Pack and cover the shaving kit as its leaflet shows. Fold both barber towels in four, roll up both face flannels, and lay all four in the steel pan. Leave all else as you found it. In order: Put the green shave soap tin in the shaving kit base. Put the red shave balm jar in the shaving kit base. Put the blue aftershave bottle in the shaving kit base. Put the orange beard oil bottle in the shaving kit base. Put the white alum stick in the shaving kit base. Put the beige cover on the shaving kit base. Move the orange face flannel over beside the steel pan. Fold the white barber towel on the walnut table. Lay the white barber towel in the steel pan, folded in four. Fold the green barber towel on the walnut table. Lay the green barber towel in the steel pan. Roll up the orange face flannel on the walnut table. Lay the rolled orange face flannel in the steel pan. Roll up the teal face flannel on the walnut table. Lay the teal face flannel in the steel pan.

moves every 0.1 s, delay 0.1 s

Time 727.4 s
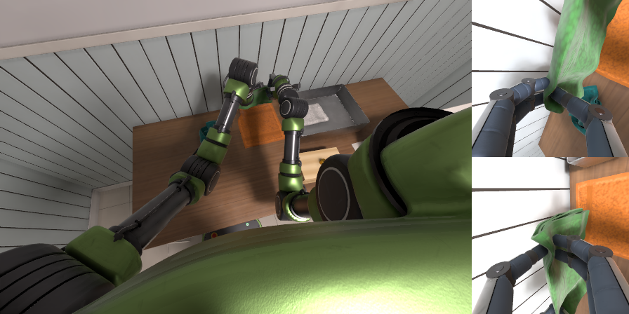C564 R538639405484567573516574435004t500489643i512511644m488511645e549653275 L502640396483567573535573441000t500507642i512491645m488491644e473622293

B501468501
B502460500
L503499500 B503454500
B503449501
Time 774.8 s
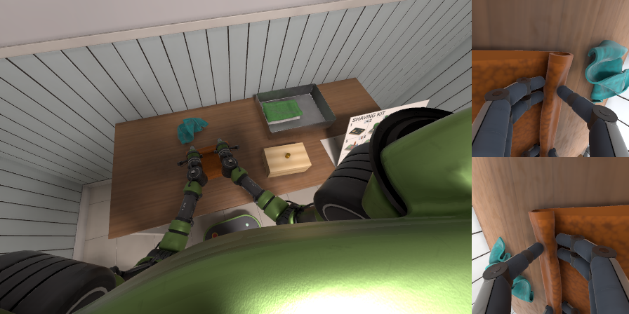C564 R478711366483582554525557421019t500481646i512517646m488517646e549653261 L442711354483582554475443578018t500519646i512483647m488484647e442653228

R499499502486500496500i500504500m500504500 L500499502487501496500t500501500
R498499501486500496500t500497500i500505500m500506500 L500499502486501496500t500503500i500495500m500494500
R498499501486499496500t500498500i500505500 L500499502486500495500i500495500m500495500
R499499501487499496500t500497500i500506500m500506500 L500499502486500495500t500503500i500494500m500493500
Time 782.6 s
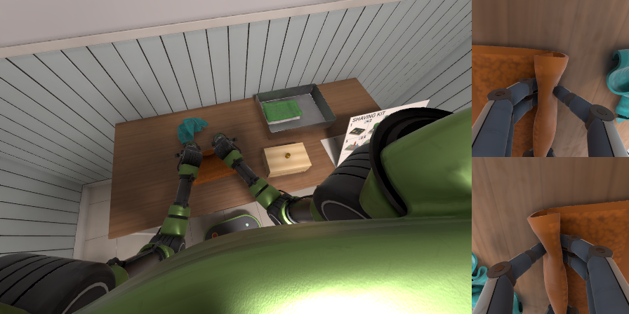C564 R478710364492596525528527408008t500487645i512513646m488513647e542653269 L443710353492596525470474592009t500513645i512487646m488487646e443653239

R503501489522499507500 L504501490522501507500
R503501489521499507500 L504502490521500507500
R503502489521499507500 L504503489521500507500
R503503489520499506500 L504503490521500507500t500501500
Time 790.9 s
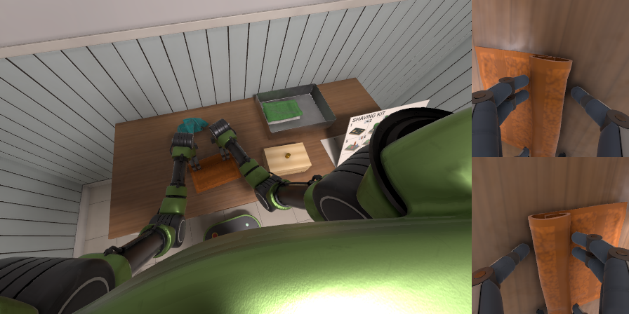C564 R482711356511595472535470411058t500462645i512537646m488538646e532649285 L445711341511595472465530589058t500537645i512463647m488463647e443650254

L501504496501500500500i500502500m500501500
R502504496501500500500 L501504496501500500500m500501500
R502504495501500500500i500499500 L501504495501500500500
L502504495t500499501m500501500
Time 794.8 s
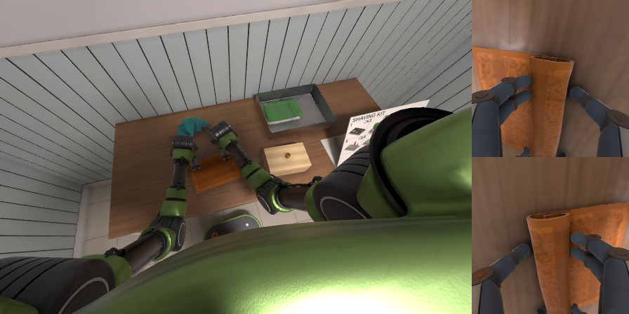C564 R482711356510596474535472410056t500463645i512536646m488536646e532650284 L445711341510596474465528589054t500536645i512465647m488465646e443650253

R500499500t500509499i500493499m500493499 L500500499499500500500t500491499i500507499m500507500
R501499498500499500500t500506500i500495500m500495500 Lt500494499m500505499
R501500497t500500501i500498501m500498501 L501500498501500501500t500492498i500507499m500507499
R501500497501500500500t500501501i500499501m500499501 L501500498t500493499i500507499m500507499
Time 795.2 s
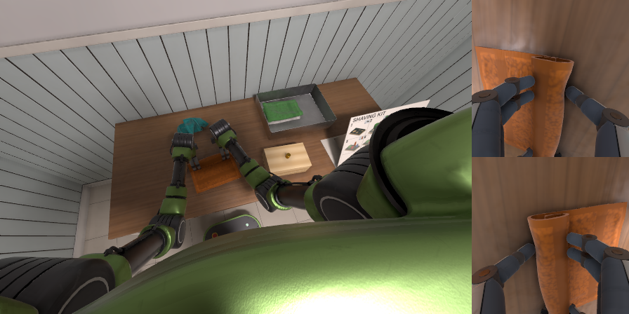C564 R482711355511595472535470411041t500471644i512530646m488530646e532649285 L445711340511595472465531589041t500529645i512471646m488471646e443650254

R500501498t500505500i500496500m500496500
R500501499501500501500t500509498i500493499m500493499 L500501499501500500500t500495500i500505500m500505500
R500501499t500509498i500493499m500493499 L500501498t500496500i500505500m500505500
R501501498t500508498i500493499m500493499 L500501498501500500500t500496500
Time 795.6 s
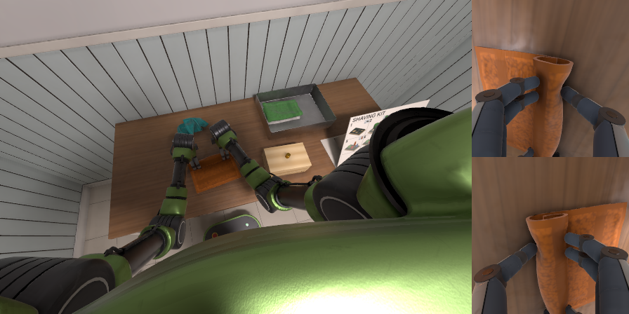C564 R482711355511596473535471411032t500476644i512525646m488525646e532650284 L445711340511596472465530589027t500522644i512478645m488478645e443650253

R501501498501500500500t500506499i500495499m500494499 L501501498t500497500i500504500m500504500
Rt500505499i500495499m500495499 L501501498501500500500t500497500i500504500m500504500
R500501498501500500500i500495499m500495499 L501501498
Rt500503500 L501501498501500501500t500497500i500503500m500503500
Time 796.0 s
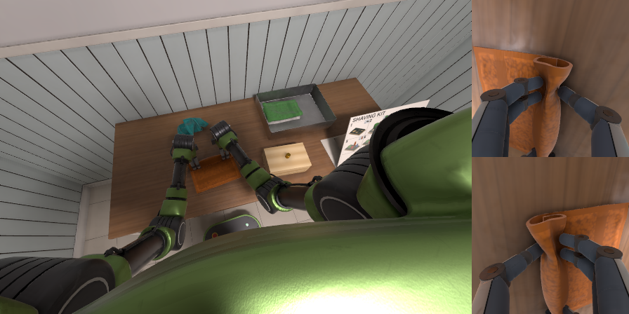C564 R482711355511596473535471411019t500483643i512519645m488519645e532650284 L445711340511596473465529589018t500518644i512483645m488482645e443650253

R501501498501500501500t500503500i500497500m500497500 Lt500497500i500503500m500503500
Ri500497500m500497500 L501501499501500501500t500499500i500502500m500502500
R501501499t500502500 L500501499i500501500m500501500
Rt500500501i500499501 Lt500501501m500500501
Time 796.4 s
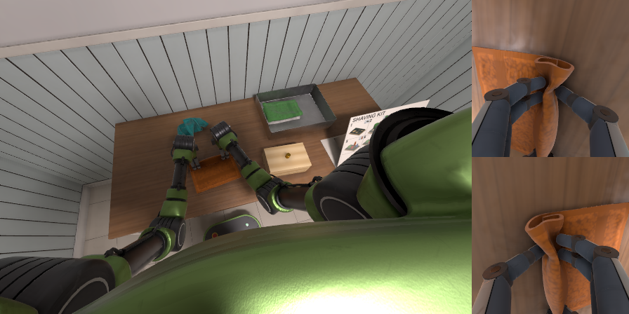C564 R482712355510596474535472411013t500486643i512516645m488517645e533650283 L445712340510596474465528589013t500515644i512485645m488485645e443650252

Rt500499501i500501501m500500501 Lt500502501i500499501m500499501
Rt500498501
Rt500498501i500501501
Rt500498501i500501501
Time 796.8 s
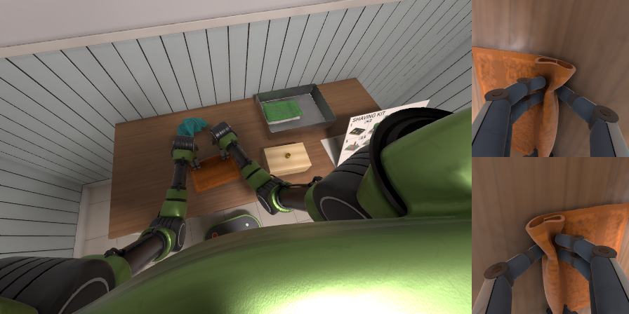C564 R482712355510596474535472411014t500485644i512516646m488516646e533650283 L445712340510596474465528589016t500518645i512485646m488484646e443650252

Rt500498501i500501501m500501500
Li500499500m500499500
R501500499501500500500 L501500499501500500500t500501500
R501498499505500501500t500499500i500501500 L501498498505500502500t500501501
R501496498509500503500t500498501m500501501 L501496498509500503500m500499501
R501495498513500505500t500498501 L500495498513500505500i500498501
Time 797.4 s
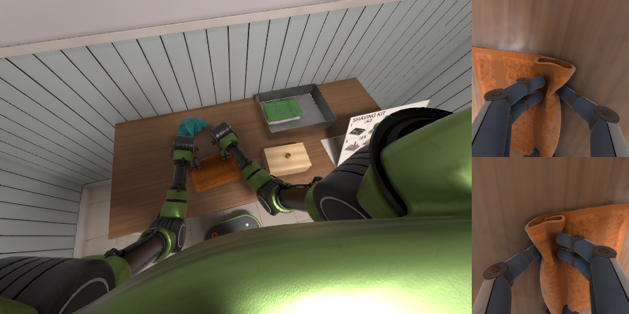C564 R482712355509597476535475410016t500483645i512517646m488517646e533650282 L445711340509597476464525590018t500518645i512484646m488483646e443651251

R501494497514500506500 L500495497514500506500i500499500
R501495496515500506500 L501495496515500506500t500496498i500503499m500503499
R502495495516500506500t500501500 L502495495516500506500t500493497i500506498m500506498
R502496493516500506500i500499500m500499500 L503496494516500506500t500492497i500507498m500507498
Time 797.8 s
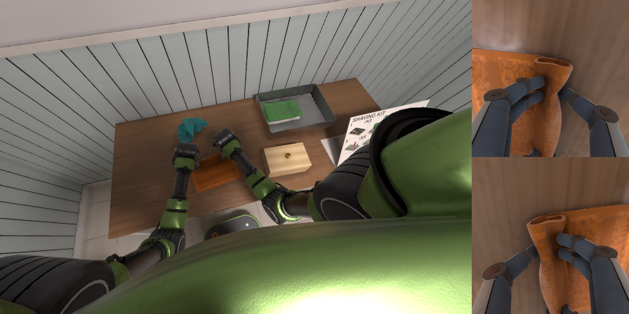C564 R482710355503600491536491407018t500482646i512517646m488518647e538652275 L445710340503600491463509593016t500517645i512484646m488483646e443652243

R503496492516500507500i500501500 L503496493516500506500
R503496492516500507500t500504499i500498500m500497499 L504496492516501507500t500496499
R504496491516500507500t500507498i500495499m500495499 L503496491516500507500t500499500m500501500
R504497490517500507500t500508497i500494498m500494498 L504497490517500507500t500501501i500500501m500499501
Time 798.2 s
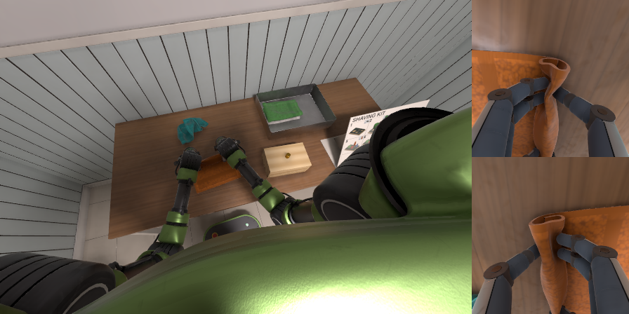C564 R483709353496600508536509407015t500484645i512517646m488516646e545653266 L446709338497600508463491593005t500511643i512489645m488489645e443653233

R504498489518500507500t500505498i500496499 L504498489518500507500i500499501
R505498488519500507500t500501500m500498500 L505498488519500507500t500502502m500498501
R505498487520500508500t500499501i500500501m500500501 L505498487520500508500
R505498486520500508500t500498501i500501501m500501501 L505499486520500508500
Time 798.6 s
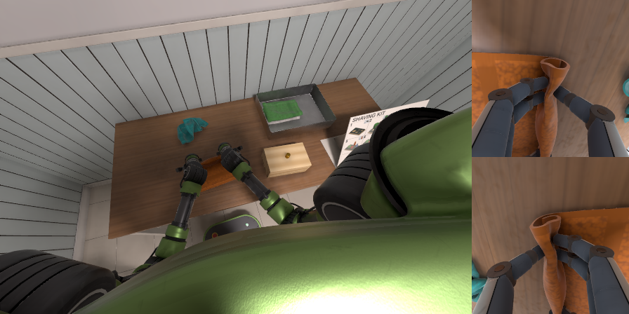C564 R484708350489595530534532412006t500489644i512512645m488512646e555653255 L446708335488595530465468588008t500513645i512488646m488487646e440653220

R505499486520500508500 L506499486520501508500
R505499486519500508500 L506499487520501507500i500499501
R504500487518499507500 L506499488519501507500t500501500
R502499490514499506500 L504499491514501505500
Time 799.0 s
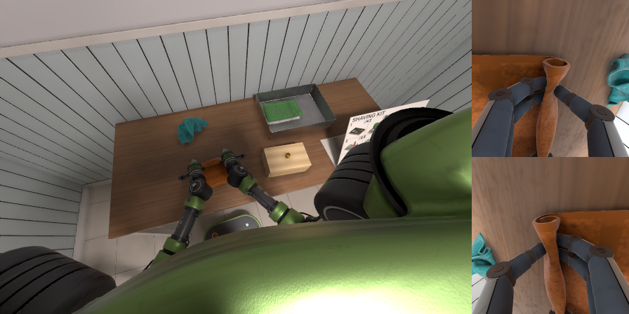C564 R486708348482586547531550419008t500487644i512513646m488513646e561651250 L448708332481586547468450580009t500513645i512488646m488487646e436652213

Rm500501500
R500499497t500499501
hold
Ri500501500
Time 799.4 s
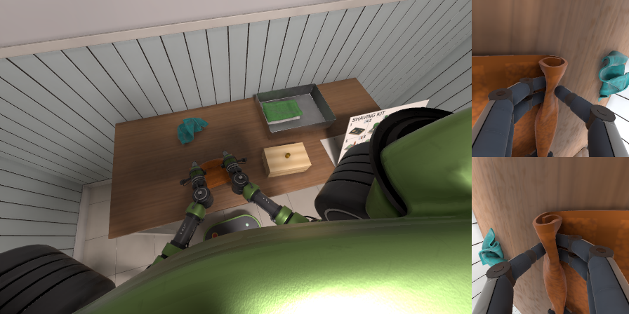C564 R486708346478581555529559425009t500487645i512513646m488513646e566650247 L448708331479581555470441575010t500514645i512487647m488487646e434651210

hold
R501500499 L501500498
R502502496503500501500 L502502495503500501500
R503503492505500502500 L503503492505500502500
R504505489507500502500 L504505490507500503500
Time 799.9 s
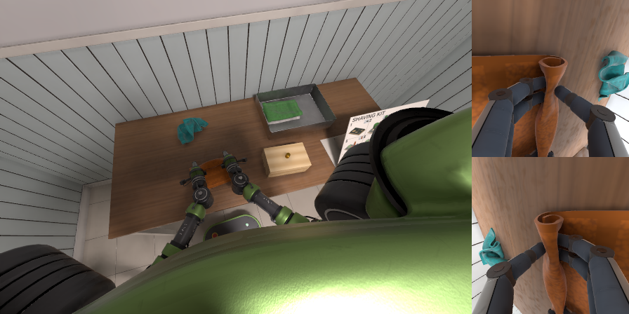C564 R486708346478580555529560425010t500486645i512514646m488514646e566650247 L449708331478580555471441575010t500514645i512487647m488487646e434651210

R504505489507500503500 L504505489507500503500
R504503491501500500500t500498500i500501500m500501500 L503503491501500501500t500501500i500499500m500498500
R502501495493500497500t500496500i500503500m500503500 L502501494493500497500t500503500i500496500m500496500
R501498497486500495500t500492500i500507500m500508500 L501499497486500494500t500508500i500492500m500492500
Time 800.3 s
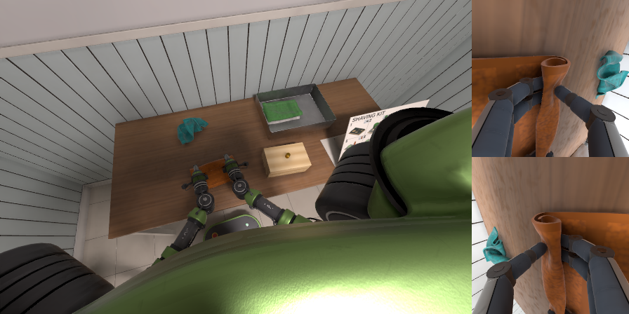C564 R487709343477577560528564428011t500485645i512514646m488514646e569649246 L450709328476577559472436572011t500515645i512487647m488486646e431650209

R500498498482500493500t500495500i500504500m500504500 L501498498482500493500t500505500i500495500m500496500
R500498498480499492500t500492500i500508500m500508500 L501498498481500492500t500508500i500491500m500492500
R500498497480499492500t500496500i500504500m500504500 L502498498480500492500t500504500i500495500m500496500
R500499495481499493500t500493500i500507500m500508500 L502498497481500492500t500507500i500492500m500493500
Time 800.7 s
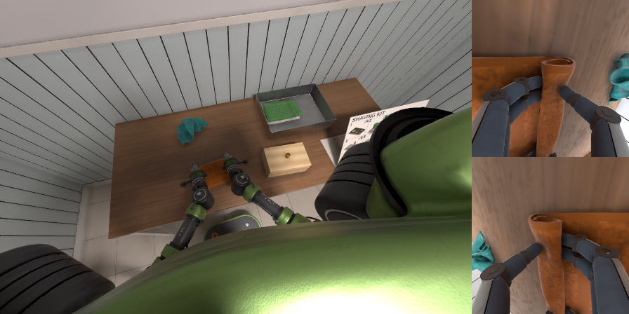C564 R488709342483588544531547418026t500478645i512521646m488521646e565650247 L450709327482588544467452582026t500522645i512479647m488479646e434651210

R500499494483499494500t500496500m500504500 L503498496483501493500t500504500i500496500
R501500492487499495500t500496500i500505500m500504500 L504499494487501495500t500504500i500496500m500496500
R502499491491499496500t500497500m500503500 L504500491491501497500t500503500i500497500m500497500
R503500490494499497500 L504500491494500498500i500498500
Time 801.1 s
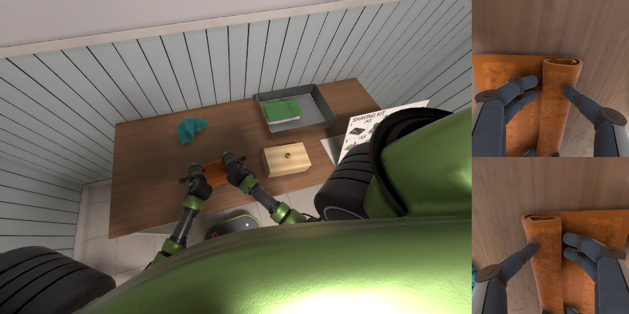C564 R488709340489595529534531411037t500472645i512527646m488526646e562651249 L451709325489595528465470589037t500528645i512474647m488474646e436651212

R504500490495500498500 L504500490496500498500i500498500
R504500490495500499500t500499500 L504500490496500498500i500499500
R503500491496500499500 L504500491496500498500
R502500493497500499500 L502500493
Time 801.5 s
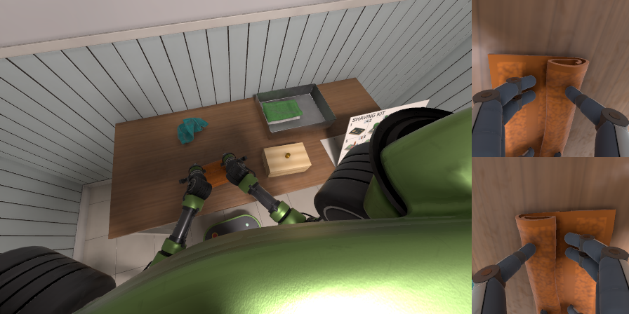C564 R489710337491597523535525410040t500471645i512528646m488528646e562651249 L452710322491597523465475590041t500529645i512472647m488472646e436651212

hold
hold
hold
hold
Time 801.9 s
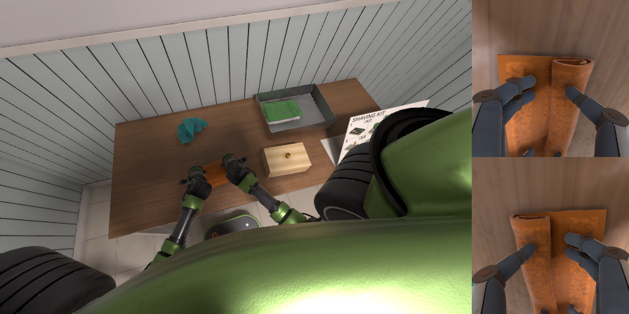C564 R490710336492597521536523409040t500470646i512528646m488528646e563651248 L452710321492597521465477591041t500529645i512471647m488472646e436651211

R502499495 L502499496499500500500
R504499492499500499500 L503499492
R505500489498500499500 L505499489498500499500
R505500488 L505500487
R505500487498500499500 L505500487498500499500
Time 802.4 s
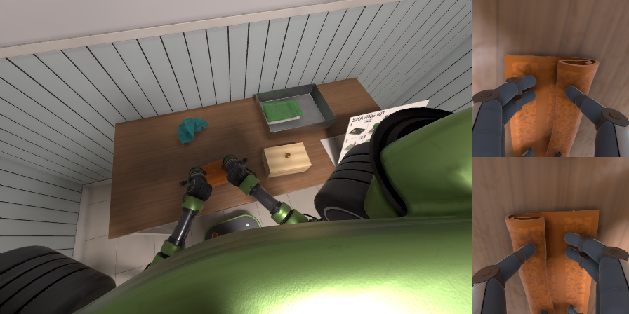C564 R491710333492598520536521409040t500470646i512528646m488528646e564650247 L453710318492598520464479591041t500529645i512471647m488472646e435651210

R505499488498500499500t500497500i500504500m500503500 L505499488498500499500t500503500i500497500m500496500
R504495491496500498500 L504495491496500498500
R502491495494500498500t500496500i500504500m500504500 L502491495494500497500t500504500i500496500m500495500
R499490501491500497500t500497500i500503500m500503500 L499491501491500496500t500503500i500497500
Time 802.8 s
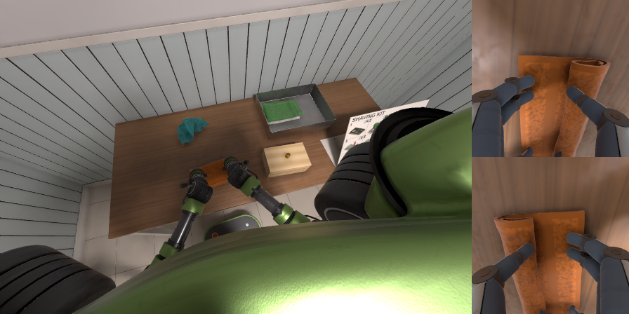C564 R492709330494599516536517408046t500468645i512531646m488531646e565650247 L455709315494599516464483592046t500532645i512469647m488469646e434651209

R497493506488500496500t500496500i500504500m500504500 L497493507488500496500t500504500i500496500m500497500
R496495510486500495500 L496495511487500495500
R495497512486500494500t500496500i500504500m500504500 L496496512486500495500t500504500i500496500m500496500
R495497513486500494500 L495497513486500494500
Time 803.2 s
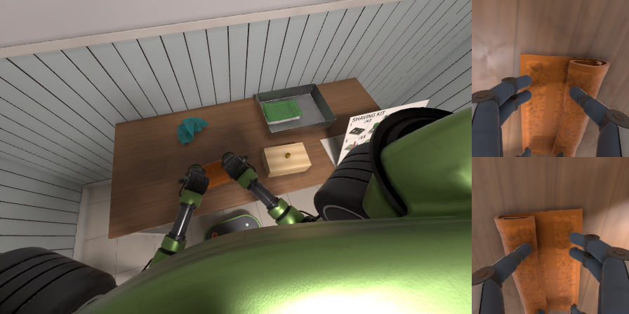C564 R491707332498600505536505407053t500464645i512534646m488534646e560651250 L454707317498600505463495593053t500535645i512466647m488466646e437652214

R495497512487499495500 L496497512487500495500
R497497508490500496500 L497497508490500496500
L498498504
hold
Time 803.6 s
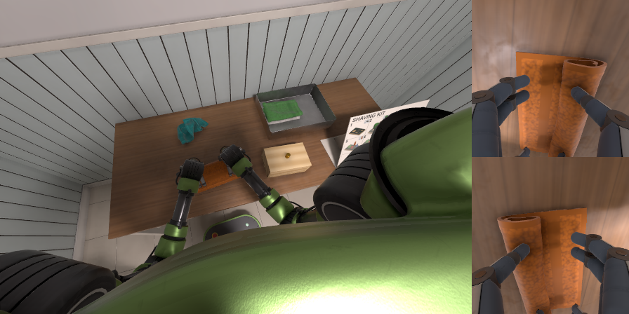C564 R490707335503600491536491407057t500462645i512536646m488536646e552653257 L453706320503600492463509593057t500538645i512464647m488463646e441653223

hold
R500499499
hold
hold
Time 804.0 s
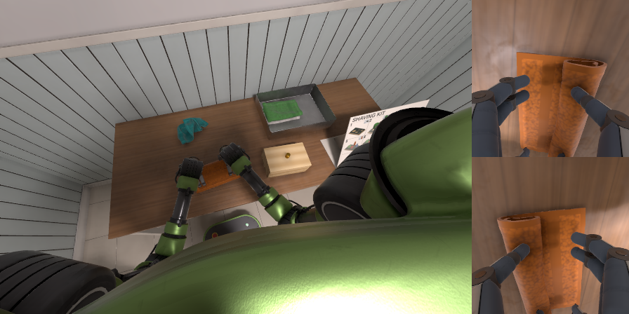C564 R490706335504599490536490407057t500462645i512536646m488536646e551653259 L453706320504599490463511592057t500538645i512464647m488463646e441653225

hold
hold
L501500499
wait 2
R497499506498500499500t500499500i500502500m500502500 L497499507498501499500t500502500i500498500m500499500
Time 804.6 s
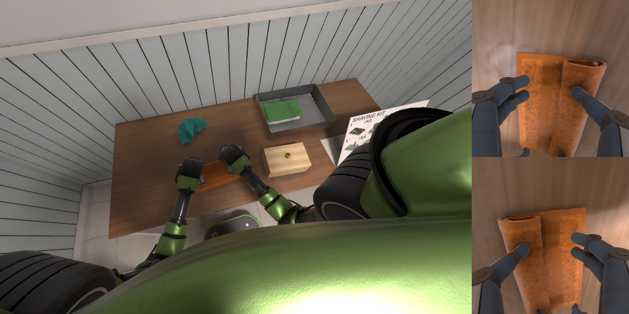C564 R490706335504599490536490407057t500462645i512536646m488536646e551653259 L453706320504599490463510592057t500538645i512464647m488463646e441653225

R495498513497501499500t500497500i500503500m500504500 L494498514497501499500t500503500i500497500m500497500
R492497519495501498500 L492497521495501498500
R492497520494501498500t500497500i500503500 L491497523494501498500t500503500i500497500m500497500
R492499520493501497500 L492499521493501498500
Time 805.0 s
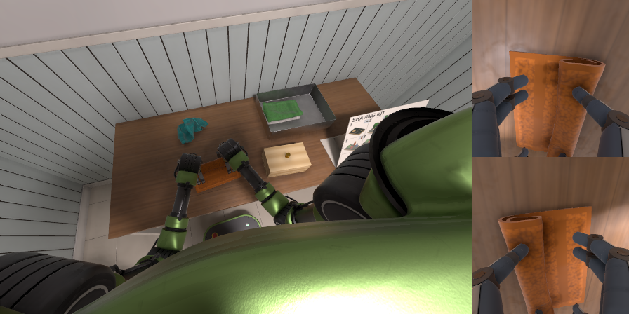C564 R488706340505599486535485408062t500460645i512539646m488539646e546653265 L451706325506599486465515592063t500540645i512461647m488461646e442653232

R493501518493501497500t500498500m500502500 L492500519493501497500i500498500m500498500
R494502516492500497500 L493502516492501497500
R494503515492500497500 L493503515492500497500
R496504511492500497500 L496505511492500497500
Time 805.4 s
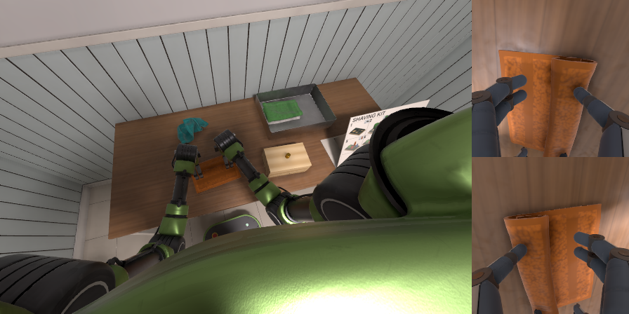C564 R486706344508597478534477409065t500458645i512540646m488541646e541653271 L449706330508597478466523591065t500542645i512459647m488459646e443653239

R497506507493500497500m500500501 L497506507493500497500
R499508503494500498500 L499508503494500497500
R500508501495500498500t500503500i500498500m500497500 L499508501495500498500t500499500m500500501
R500506500t500504500i500497501 L500507499t500496500i500503500m500503500
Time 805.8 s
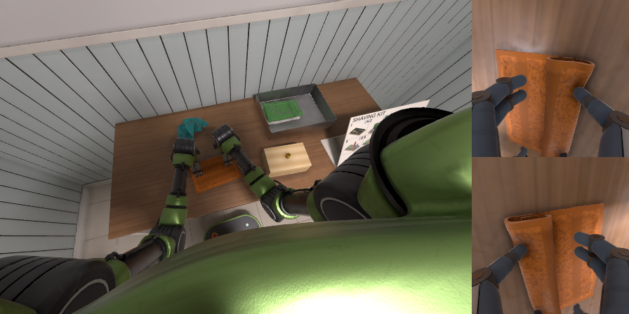C564 R485708347511595471533469411065t500458645i512540646m488541647e537652277 L448708333511595471467531589065t500541645i512459647m488459646e443652246

R500504499
R501503498i500498500 L501503498t500498500i500502500m500502500
R501503497500500500500t500505500i500496500m500495500 L501503497500500500500t500494500i500505500m500505500
R502503496501500500500t500504500i500496500 L501503497501500501500t500500501i500501500m500501500
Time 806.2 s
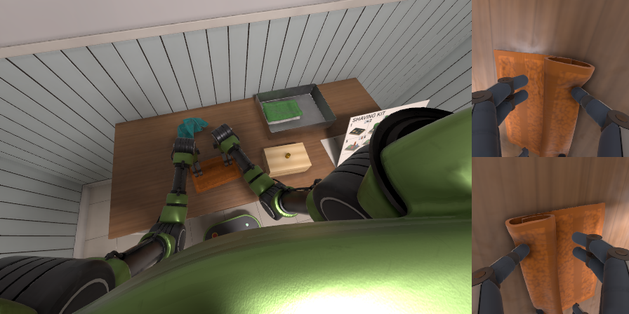C564 R485709347511595469533467411058t500463645i512537647m488538646e536651279 L448710333512594469467533589058t500537645i512462647m488462646e443651248

R502503496t500501500i500498500m500499500 L501503496t500497500i500503500m500503500
R502503496501500501500t500505500i500495500m500496500 L501503496501500501500t500498501i500503500m500503500
R501503497501500501500i500495500m500495500 L501503496501500500500t500495500i500505500m500505500
R501504497i500495500m500495500 L501503496501500500500i500505500m500505500
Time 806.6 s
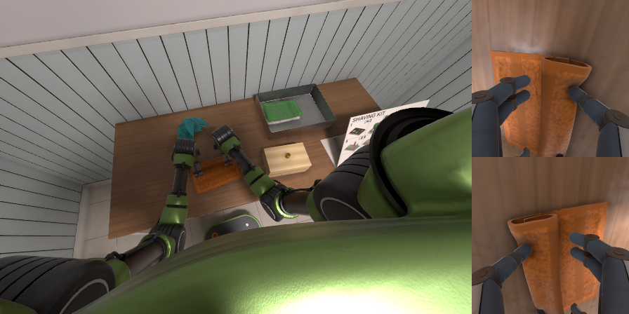C564 R485710346511595471533469411047t500468645i512532647m488533646e537652277 L448710333511595471467531589051t500533645i512466647m488466646e443652247

R501503497501500500500t500504501i500495500m500495500 L501503496501500500500t500496500i500505500m500505500
R502503496501500500500i500495500m500495500 L501503497501500501500t500496501i500505500m500505500
R502503496501500500500t500504501i500495500m500495500 L501503497501500501500t500496501i500505500m500505500
R502503496501500500500i500496500m500495500 Lt500496501i500505500m500505500
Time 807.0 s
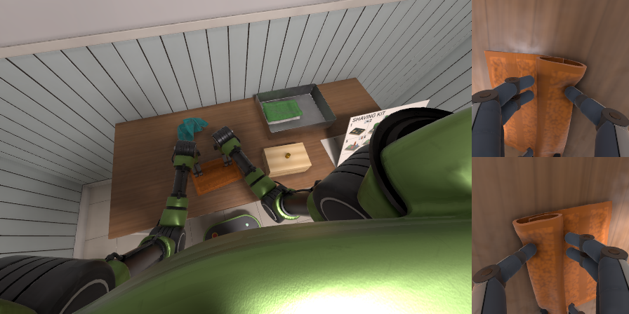C564 R486711346510596472533471410037t500473645i512527647m488528646e537652276 L448711332510596473467529590039t500527645i512471647m488471646e443652245

R502503497501500500500t500501500i500498500m500499500 L501503496501500500500t500496500i500505500m500505500
R502503497501500500500t500505499i500495499m500496499 L501503496501500500500t500497500i500505500m500505500
R501503497501500500500t500508498i500493498m500494499 L501503496t500499500i500501500m500501500
R501503497501500500500t500508498i500493498 Lt500497499i500503499m500502499
